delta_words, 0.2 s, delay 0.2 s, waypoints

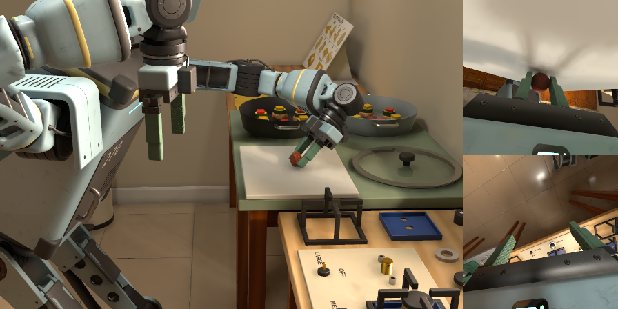R -100 318 883, 0 100 0, 19 0 98, 110. L 175 595 1481, -64 71 -27, 39 0 -92, 34. Base. Camera 629, 0 36 93, 100 0 0

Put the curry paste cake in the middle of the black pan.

R right 0 L down 2 tipaway 0 open 9 B500500500
